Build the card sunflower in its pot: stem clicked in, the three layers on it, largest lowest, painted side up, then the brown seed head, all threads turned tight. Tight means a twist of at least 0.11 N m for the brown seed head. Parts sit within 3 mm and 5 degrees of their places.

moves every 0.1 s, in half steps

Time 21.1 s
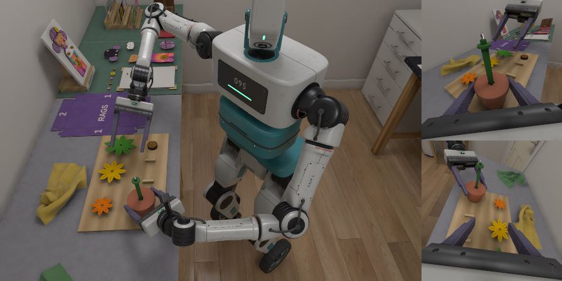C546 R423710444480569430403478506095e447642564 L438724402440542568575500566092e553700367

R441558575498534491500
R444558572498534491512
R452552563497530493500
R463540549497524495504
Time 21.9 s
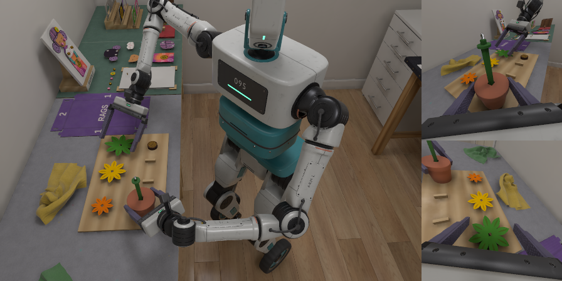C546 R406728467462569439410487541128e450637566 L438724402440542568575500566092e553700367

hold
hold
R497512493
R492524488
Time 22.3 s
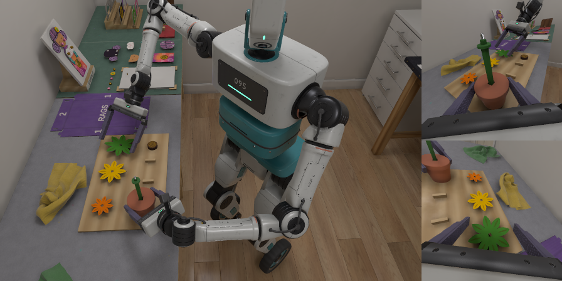C546 R406730466462569439410487541128e449638566 L438724402440542568575500566092e553700367

R492524490
R497518497
R498510500
hold
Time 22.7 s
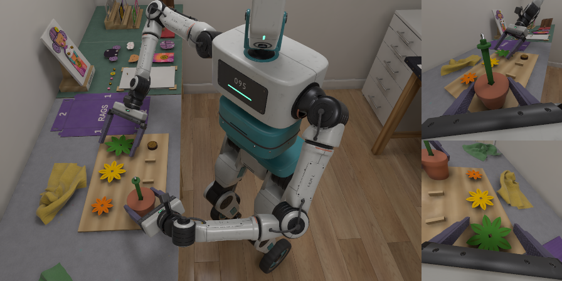C546 R405733465462569439410487541128e448642565 L438724402440542568575500566092e553700367

R500500500
R502500500500500500486
hold
R500500500
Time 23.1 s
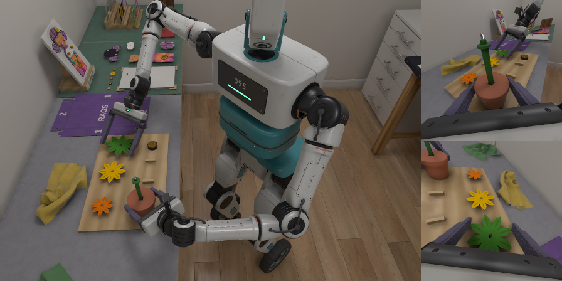C546 R405733465462569439410487541117e448642565 L438724402440542568575500566092e553700367

hold
hold
R500500500500500500496
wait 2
R501472494
R506444483500500498500
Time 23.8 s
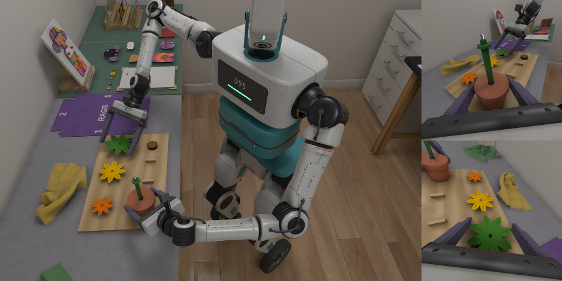C546 R405731464462569439410487541117e448641565 L438724402440542568575500566092e553700367

R517436457503498497500
R528440434503498495500
R535444424501498494500
R536444420501498494500
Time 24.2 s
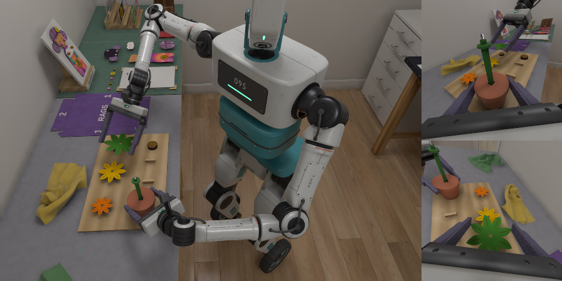C546 R410717452465572440409489540117e446645563 L438724402440542568575500566092e553700367

R534442419501498494500
R533442421501500494500
R533444421503500495500e453574414
R533444421503498495500
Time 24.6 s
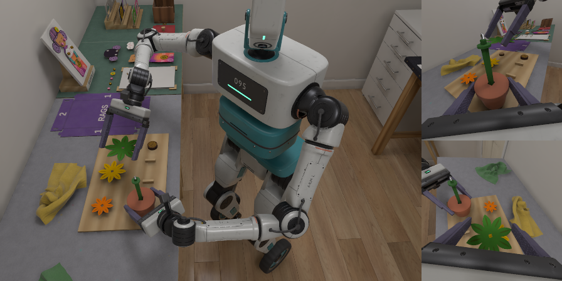C546 R419703432469574441408493539117e438663549 L438724402440542568575500566092e553700367

R533444421503498495500
R535446424503500495500
R533446421503500495500
R533448421501498494500
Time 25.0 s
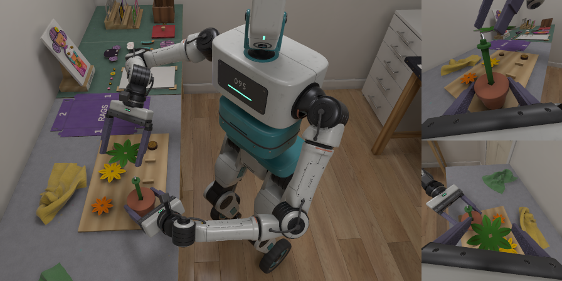C546 R427691415473577442407496538117e429671523 L438724402440542568575500566092e553700367

R536462418501498494500
R538480416501500496500
R538498418501500496500
R532510427501498496500
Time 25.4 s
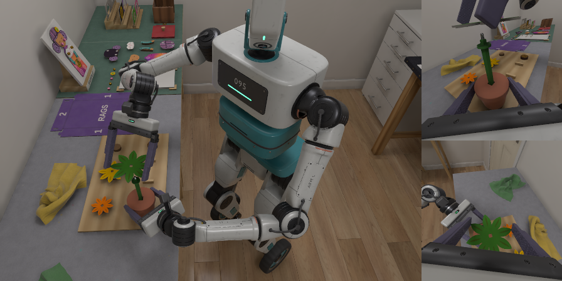C546 R434687399476579443407499537117e427670499 L438724402440542568575500566092e553700367

R523512450
R514510472500500498500
R504504489
hold
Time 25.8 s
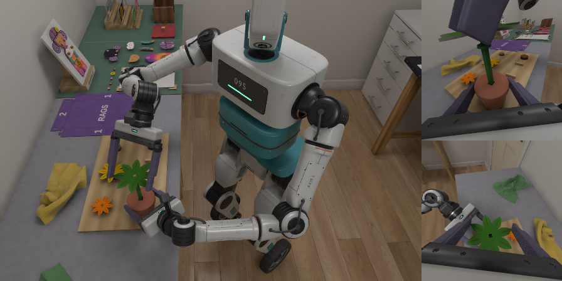C546 R438689392478580444407500537117e429671491 L438724402440542568575500566092e553700367

R500500500
hold
R500502500
R500508500
R500514500
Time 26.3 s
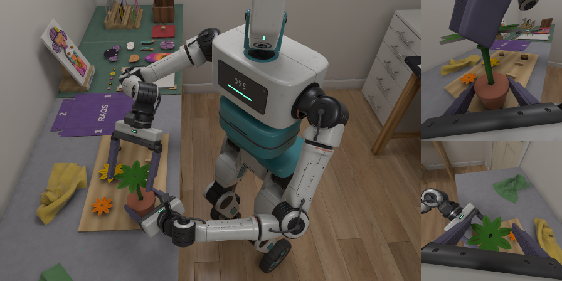C546 R438690392478580444407500537117e429671492 L438724402440542568575500566092e553700367

R500516500
R500518500
R500518500
R500514502
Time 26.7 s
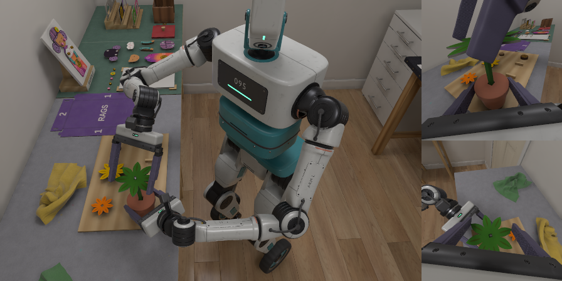C546 R438694392478580444407500537117e429673493 L438724402440542568575500566092e553700367

R500510500
hold
R500500500
hold
R500498500500500500511
hold
R500500500
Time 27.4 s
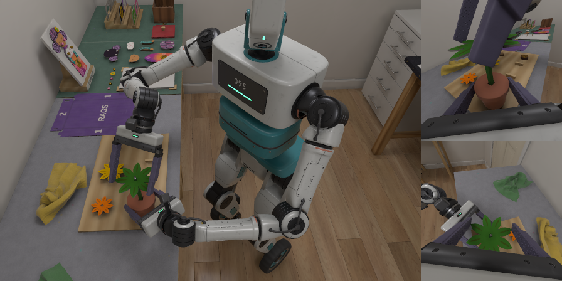C546 R438695392478580444407500537117e429674493 L438724402440542568575500566092e553700367

hold
hold
hold
R498496502
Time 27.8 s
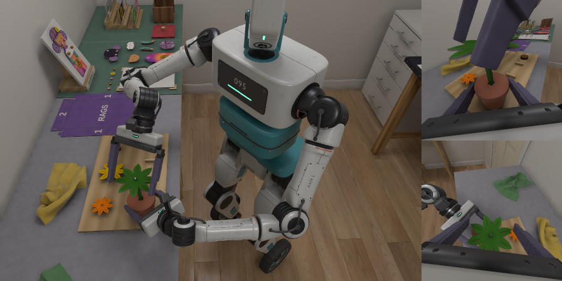C546 R438695392478580444407500537128e429674493 L438724402440542568575500566092e553700367

R492472509500498500500
R484450519500496500500
R464456543498492500500
R445474566498488500500
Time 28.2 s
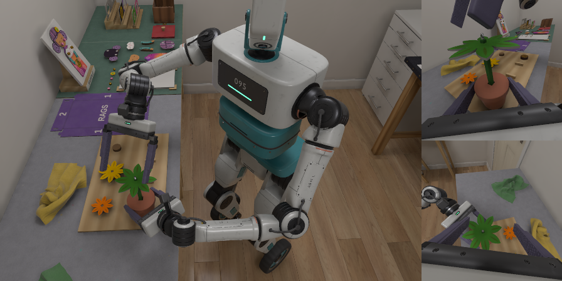C546 R433687397480579443406500534128e427670498 L438724402440542568575500566092e553700367

R432494578496486501500
R432506579496486501496
R438518579498486500500
R444528572498486500495
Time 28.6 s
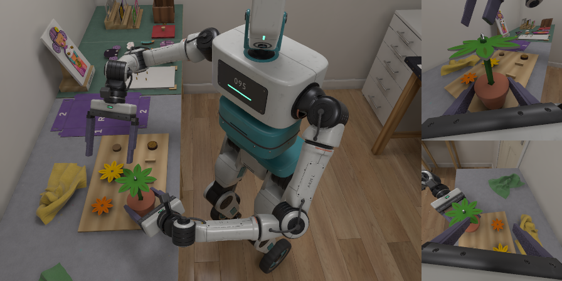C546 R417688416487578438402501522123e428669522 L438724402440542568575500566092e553700367

R454548564498486502500
R465568556498488502500
R475584548496488501500
R483594543496486501497
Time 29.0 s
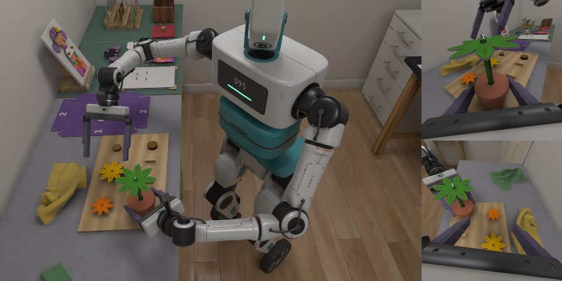C546 R410704428493576435401501512120e434668541 L438724402440542568575500566092e553700367

R485596542498486502500
R485594540498488502500
R487584534498488500500
R490568528500490500500
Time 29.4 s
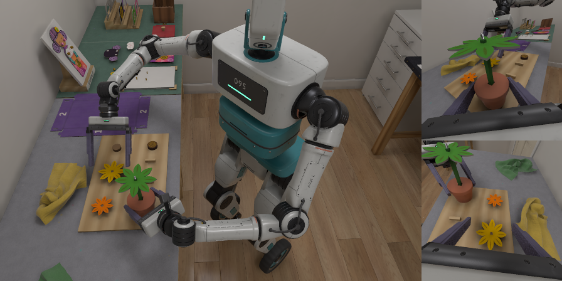C546 R407723436499574433400500502120e439670548 L438724402440542568575500566092e553700367

R493546521500494502500
R497528514
R497512505500498500500
hold
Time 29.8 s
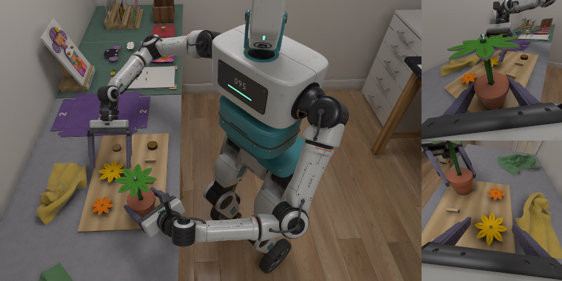C546 R406729438500574433400500500120e441671550 L438724402440542568575500566092e553700367

R500500500
hold
R500502498
R501512494
R502522490
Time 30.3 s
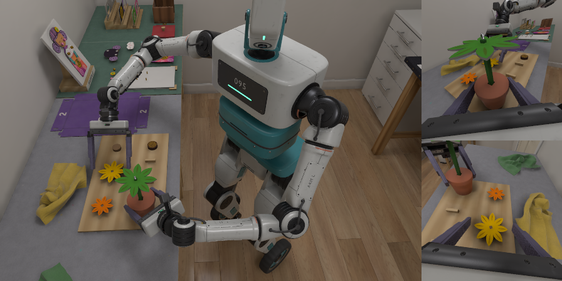C546 R406730438500574433400500500120e441671549 L438724402440542568575500566092e553700367

R501524494
R498518498
hold
R500502500
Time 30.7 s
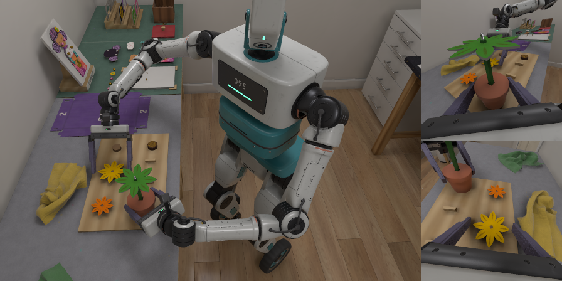C546 R406734437500574433400500500120e441674548 L438724402440542568575500566092e553700367

R502502500500500500483
hold
R500500500
hold
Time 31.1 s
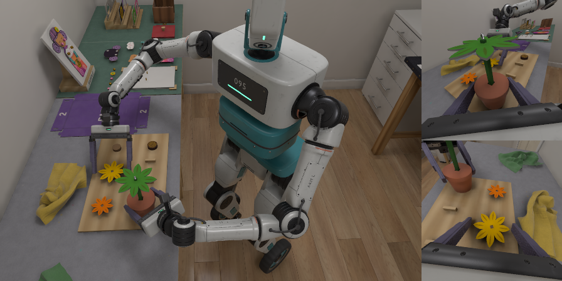C546 R406734437500574433400500500116e441674548 L438724402440542568575500566092e553700367

hold
hold
R500500500500500500497
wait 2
R502470498500502500500
R506438493
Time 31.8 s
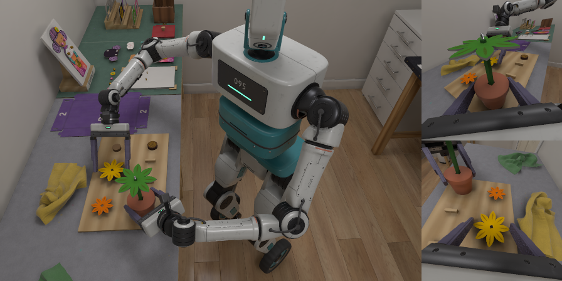C546 R407729436499574433400500501105e441673548 L438724402440542568575500566092e553700367

R514418481500506500500
R525414471500512500500
R529412467500514500500
R530412466500512500500
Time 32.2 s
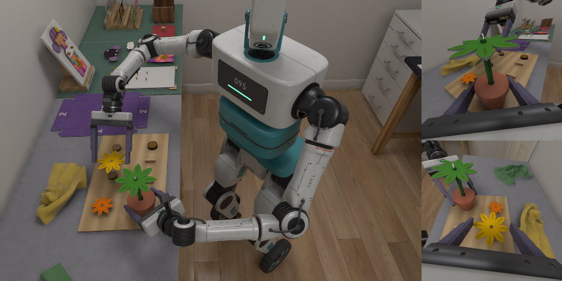C546 R411713431494574433400499508105e438668548 L438724402440542568575500566092e553700367

R530412464500512498500
R528412463500514498500
R531418462500514500500
R535426459500512500500
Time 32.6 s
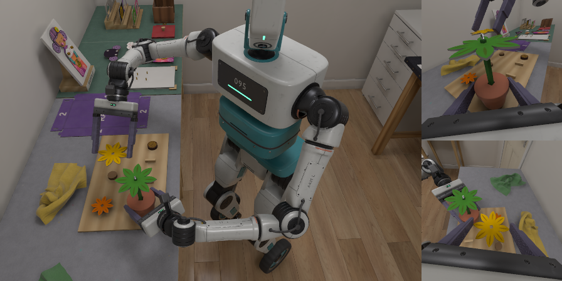C546 R419692422487575435402500519105e433668538 L438724402440542568575500566092e553700367

R542446450498512500500
R548468441498514500500
R555490434500514500500
R560504429500512500500
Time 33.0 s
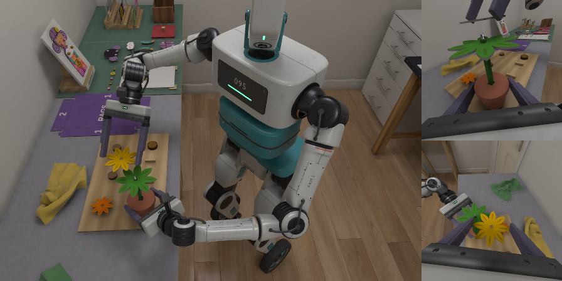C546 R430686409480574436404500529105e428671519 L438724402440542568575500566092e553700367

R557512433500510500500
R547514443500510500500
R533512462
R519508479498504500500
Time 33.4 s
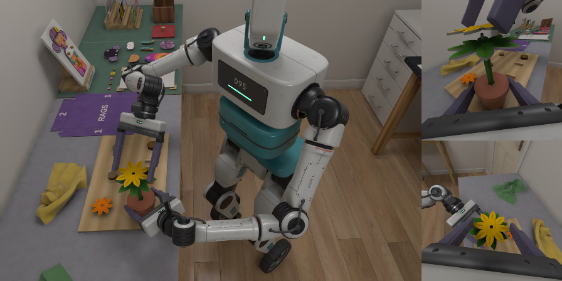C546 R439689398476574437406500535105e429674501 L438724402440542568575500566092e553700367

R508504491
hold
hold
R500500500
R500502500
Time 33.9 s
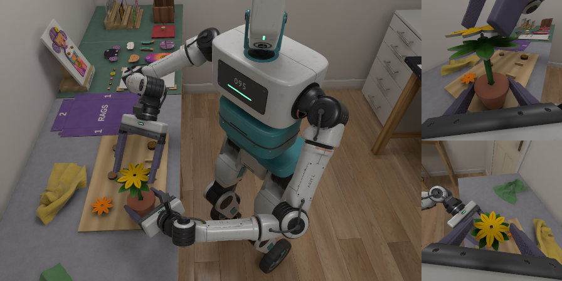C546 R440689398476574437407500536105e429675500 L438724402440542568575500566092e553700367

R500506500
R500512500
R500514500
R500516500
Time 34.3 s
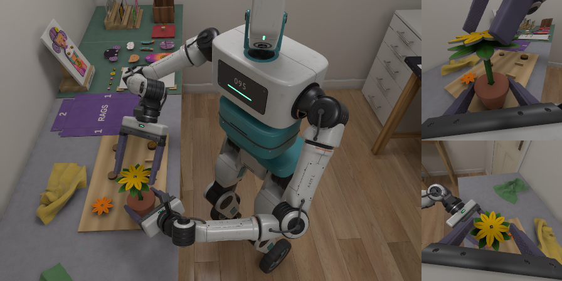C546 R440691398476574437406500535105e429676501 L438724402440542568575500566092e553700367

R500516500
R500514500
R500508500
hold
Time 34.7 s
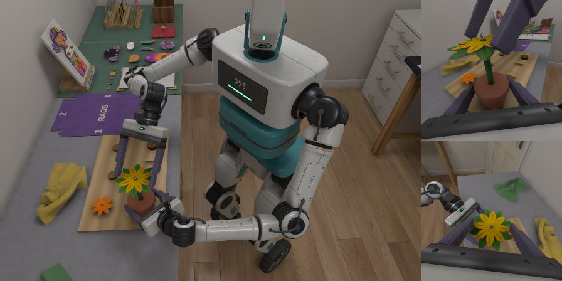C546 R440694398476574437406500535105e430677502 L438724402440542568575500566092e553700367

hold
R500500500502500500511
hold
hold
hold
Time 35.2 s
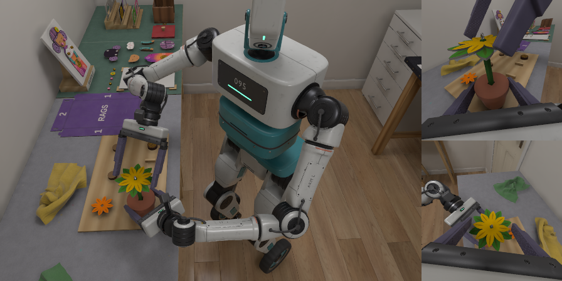C546 R440694398476574438406500535116e430677502 L438724402440542568575500566092e553700367

R494484499
R484458501498498500500
R458450503498494500500
R425466506498492500500
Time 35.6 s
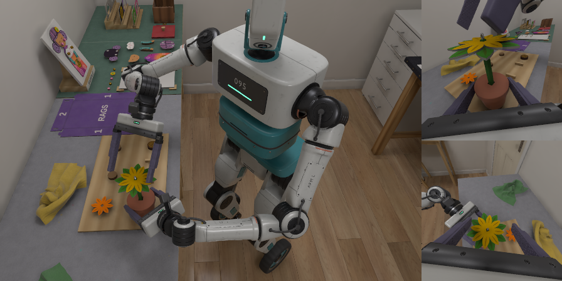C546 R437688398477574437406500534116e428674502 L438724402440542568575500566092e553700367

R403484506496490501494
R394498506496488501500
R396510508496488501490
R400514507496490501500
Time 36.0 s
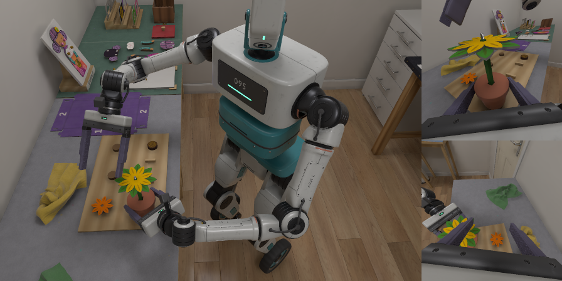C546 R413686399483572433403501525106e427671511 L438724402440542568575500566092e553700367

R417528507496490501496
R443548506495488503500
R472572504495488503496
R497592503496490501500
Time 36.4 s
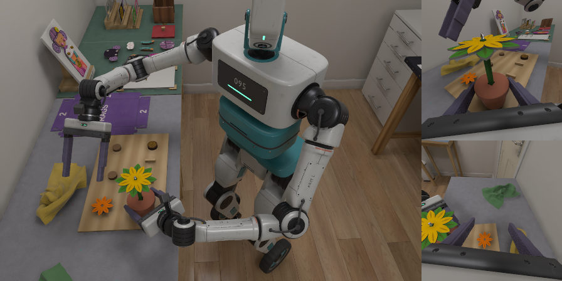C546 R400696400489570429401501516098e429674515 L438724402440542568575500566092e553700367

R514604503496490501496
R518606504496490501500
R518598504498490502500
R516584501498492502500
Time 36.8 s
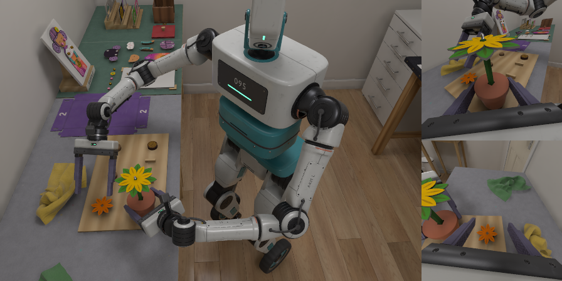C546 R403716401493568427400501510094e434682520 L438724402440542568575500566092e553700367

R512562501498494502497
R506540501498496500500
R504520501500498500500
R502508500
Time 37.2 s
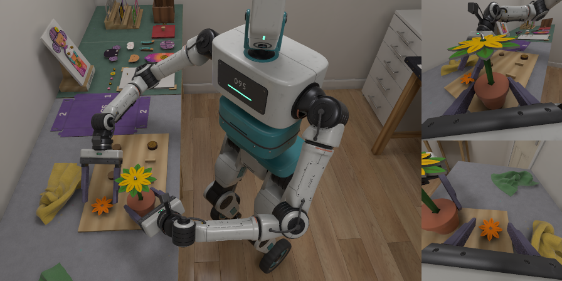C546 R405728401496567426400500505091e436686521 L438724402440542568575500566092e553700367

hold
hold
hold
R499510496
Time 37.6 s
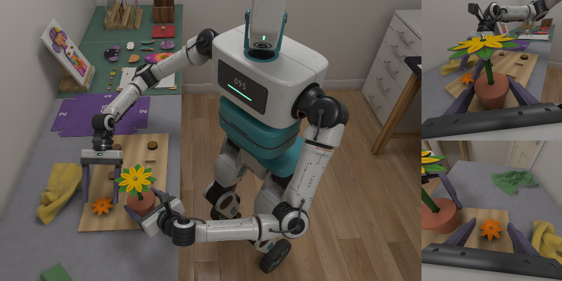C546 R405729401496567426400500505091e436686521 L438724402440542568575500566092e553700367

R500522492
R499522494
R500516498
hold
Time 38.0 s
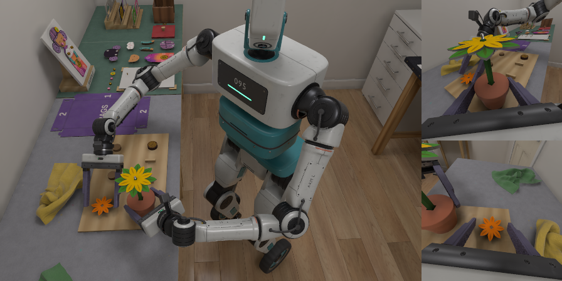C546 R405733400496567426400500505091e437688519 L438724402440542568575500566092e553700367

hold
hold
R498500500500500500484
hold
hold
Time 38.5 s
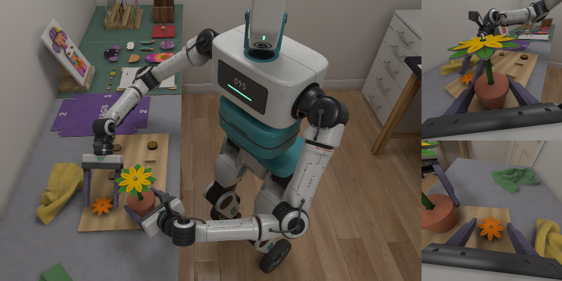C546 R405733400496567426400500505087e437688519 L438724402440542568575500566092e553700367

hold
R500500500500500500497
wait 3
R502466500500496500500
R504430499500492500500
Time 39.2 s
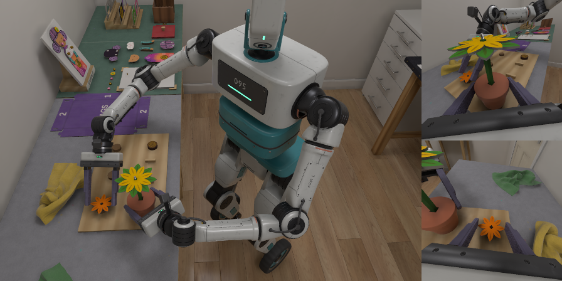C546 R405730400497567426400500504077e436687519 L438724402440542568575500566092e553700367

R507406497500480500500
R511400496500468500500
R511394496500464500500
R515394497500464500500
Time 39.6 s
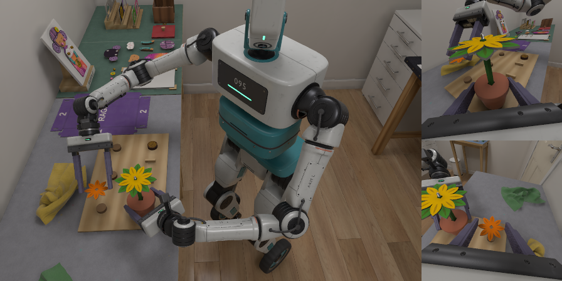C546 R407709399512567427401500484077e431678515 L438724402440542568575500566092e553700367

R517396497500464500500
R523402497500464500500
R540424496500464498500
R558450496500464498500
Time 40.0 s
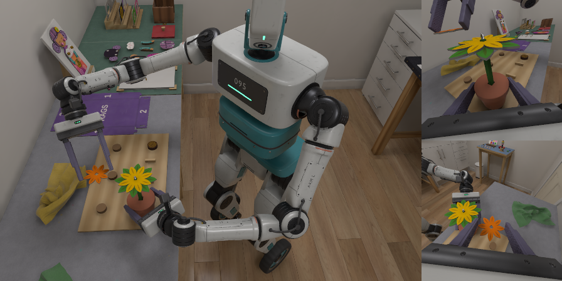C546 R415687399534567434411500455077e426669506 L438724402440542568575500566092e553700367

R582478497500464500500
R599498497500464500500
R599510497500468500500
R587514496500472500500
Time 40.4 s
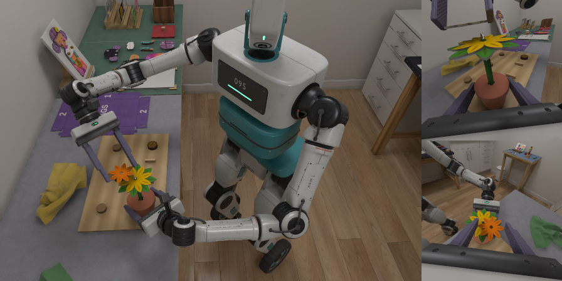C546 R435686398549567444425500434077e427669501 L438724402440542568575500566092e553700367

R564514497500478500500
R537510500500486498500
R514506501
hold
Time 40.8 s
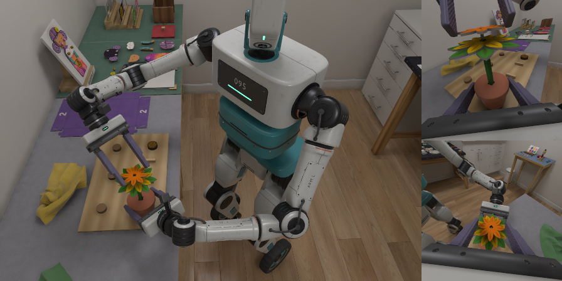C546 R442688398554567449431500427077e428671499 L438724402440542568575500566092e553700367

R500500500
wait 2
R498504500
R498510500
R500514500
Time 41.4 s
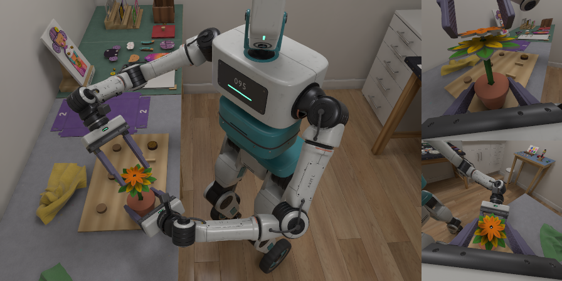C546 R442689398554567449431500427077e428672499 L438724402440542568575500566092e553700367

R500514500
R500512500
R500510500
R500506500
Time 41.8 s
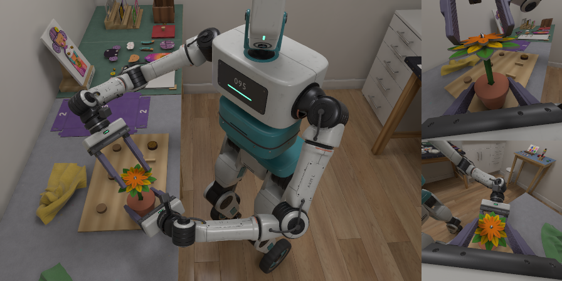C546 R442692398554567449431500427077e428673499 L438724402440542568575500566092e553700367

hold
hold
R500500500500500500511
hold
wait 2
